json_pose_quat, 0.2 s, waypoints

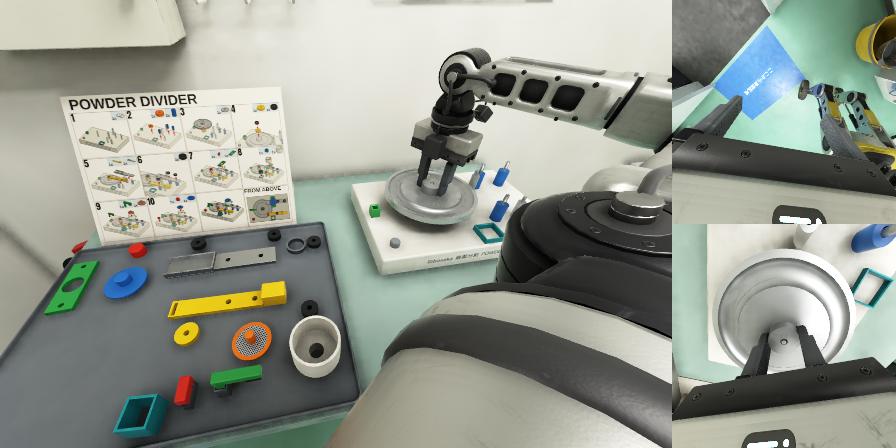R 267 -540 114, 0 1 -100, -100 9 0, 38. L 215 439 198, 0 0 -100, 0 -100 0, 110. Base. Head -47 42. Camera 97 -62 422, 51 -54 -67, -73 -68 0
{"right": {"position": [0.267, -0.540, 0.114], "rotation": [0.003, -0.673, 0.740, 0.002], "gripper": 0.038}, "left": {"position": [0.215, 0.439, 0.198], "rotation": [0.001, -1.000, 0.000, 0.000], "gripper": 0.110}, "base": [0.000, 0.000, 0.000], "head": [-0.823, 0.732]}

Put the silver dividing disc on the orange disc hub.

{"right": {"position": [0.266, -0.539, 0.111], "gripper": 0.026}, "left": {"position": [0.215, 0.440, 0.198]}}
